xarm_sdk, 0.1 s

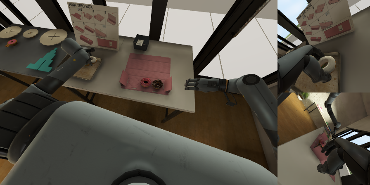R 477 -198 99, 30 37 -88, -26 92 29, 42, tips 16 18 123, 26 76 125, 6 76 124, -15 76 121. L 483 529 91, 1 1 -100, -78 -63 -2, 54, tips 17 -11 124, 27 -81 125, 6 -81 125, -13 -41 66. Base. Head 19 64. Camera 108 20 612, 41 14 -90, 32 -95 0
right.set_servo_cartesian([477.3, -198.3, 98.7, 161.5, 21.9, -171.3])
right.set_gripper_position(371)
right.move_thumb(16.3, 17.6, 122.9)
right.move_index(26.2, 76.0, 124.5)
right.move_middle(5.6, 76.1, 124.2)
right.move_ring(-15.2, 76.1, 121.1)
left.set_servo_cartesian([483.3, 528.6, 90.6, -179.1, 0.1, -51.3])
left.set_gripper_position(475)
left.move_thumb(16.7, -11.2, 123.7)
left.move_index(26.7, -81.3, 124.8)
left.move_middle(5.6, -81.4, 124.8)
left.move_ring(-13.2, -40.7, 65.7)
base.move(0.0, 0.0, 0.0)
head.move(18.8, 64.1)

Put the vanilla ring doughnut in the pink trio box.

right.move_thumb(16.4, 17.6, 122.9)
right.move_index(26.4, 76.1, 124.5)
right.move_middle(5.6, 75.9, 124.1)
right.move_ring(-15.2, 76.3, 121.2)
left.set_servo_cartesian([479.9, 473.4, 93.5, -179.7, -0.2, -54.3])
left.set_gripper_position(463)
left.move_thumb(16.7, -12.2, 123.7)
left.move_index(26.9, -81.1, 124.7)
left.move_middle(5.6, -80.9, 124.8)
left.move_ring(-13.2, -40.6, 64.9)
